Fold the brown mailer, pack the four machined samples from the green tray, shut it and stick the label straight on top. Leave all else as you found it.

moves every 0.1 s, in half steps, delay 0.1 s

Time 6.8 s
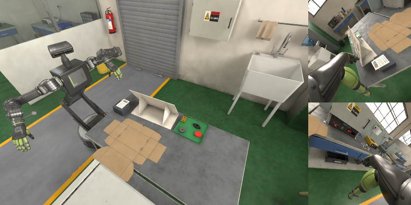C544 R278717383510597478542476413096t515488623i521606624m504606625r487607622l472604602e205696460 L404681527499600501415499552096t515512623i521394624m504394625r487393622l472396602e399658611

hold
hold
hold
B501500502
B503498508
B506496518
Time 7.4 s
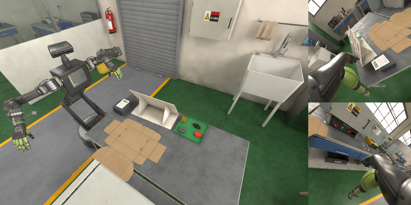C544 R278717383511597478542476413096t515488623i521606624m504606625r487607622l472604602e205696460 L404681527500600501415499552096t515512623i521394624m504394625r487393622l472396602e399658611

L503500500 B510494529
B514492539
B518490548
B521488557
B523487564
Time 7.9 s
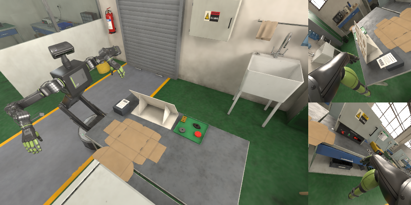C544 R307717376514597480554476420096t515488623i521606624m504606625r487607622l472604602e228696439 L412681537500600501408499540096t515512623i521394624m504394625r487393622l472396602e394658620

B525486570
B527485575
B528485578
B529485580
B529485580
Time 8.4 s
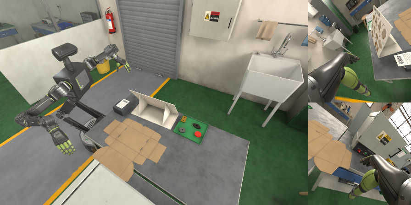C544 R359717374518597484572476435096t515488623i521606624m504606625r487607622l472604602e262696418 L422681556499600501401499516096t515512623i521394624m504394625r487393622l472396602e385658631

B529484579
B528485576
B526486572
B524487566
B521488559
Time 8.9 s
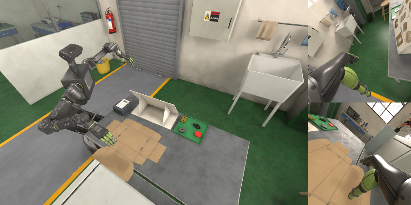C544 R419717388522597490588476458096t515488623i521606624m504606625r487607622l472604602e314696403 L427681580499600500401499487096t515512623i521394624m504394625r487393622l472396602e370658642

B518490551
B515491543
B512493533
B508495522
B504498511
